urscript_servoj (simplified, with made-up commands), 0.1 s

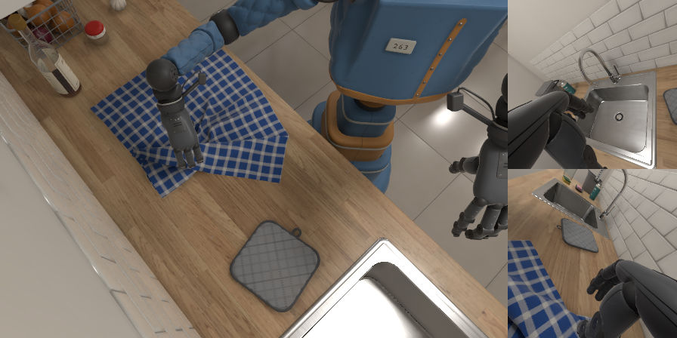R joints -7 49 39 99 72 -85 -35, 378 -568 107, 2 0 -100, 94 35 2, 42, tips 17 18 124, 26 76 125, 6 76 125, -15 76 121. L joints 101 5 -70 78 58 -98 65, 563 -27 365, 1 0 -100, -100 0 -1, 96, tips 17 13 122, 29 -105 124, 6 -107 125, -18 -107 121. Torso joints 450. Camera 784 -379 990, -38 -2 -92, -6 100 0
right: servoj([-0.1215, 0.8602, 0.6834, 1.7237, 1.2627, -1.4878, -0.6177])
right: rq_move(144)
right: set_thumb([0.017, 0.018, 0.124])
right: set_index([0.026, 0.076, 0.125])
right: set_middle([0.006, 0.076, 0.125])
right: set_ring([-0.015, 0.076, 0.121])
left: servoj([1.7707, 0.0877, -1.2230, 1.3557, 1.0145, -1.7190, 1.1348])
left: rq_move(0)
left: set_thumb([0.017, 0.013, 0.122])
left: set_index([0.029, -0.105, 0.124])
left: set_middle([0.006, -0.107, 0.125])
left: set_ring([-0.018, -0.107, 0.121])
set_torso([0.450])

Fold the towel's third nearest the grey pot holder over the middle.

right: servoj([-0.1232, 0.8196, 0.6083, 1.8478, 1.2490, -1.4796, -0.5554])
right: rq_move(140)
right: set_thumb([0.017, 0.017, 0.124])
right: set_index([0.026, 0.077, 0.125])
right: set_middle([0.006, 0.077, 0.125])
right: set_ring([-0.015, 0.077, 0.121])
left: set_index([0.029, -0.107, 0.124])
